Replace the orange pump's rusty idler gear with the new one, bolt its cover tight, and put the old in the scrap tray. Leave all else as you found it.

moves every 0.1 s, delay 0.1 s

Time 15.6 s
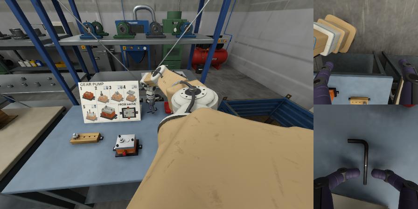C540 R488654409500600500536500407019t500482630i500518631e506557363 L389573203500600500402500483126t500575646i500426647e419495156 E430540

hold
hold
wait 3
R502497498
hold
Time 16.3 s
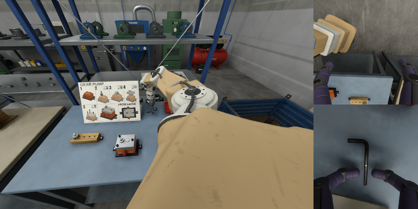C540 R488654410500600500536500407019t500482630i500518631e507557363 L389573203500600500402500483126t500575646i500426647e419495156 E430540

hold
hold
R501499498
R501500498
R501501498
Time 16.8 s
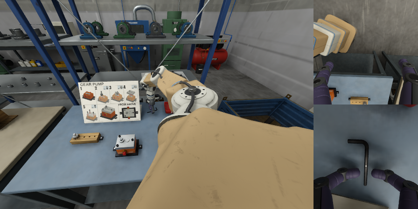C540 R488655410500600500536500407019t500482630i500518631e506558363 L389573203500600500402500483126t500575646i500426647e419495156 E430540

R501501498
R501501498
R501501498
R501502498
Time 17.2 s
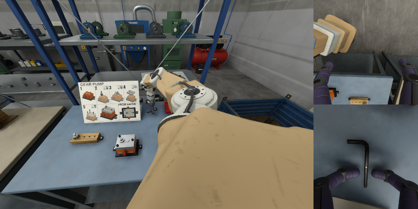C540 R488656410500600500536500407019t500482630i500518631e505559362 L389573203500600500402500483126t500575646i500426647e419495156 E430540

R501502497
R501497498
R501497498
hold
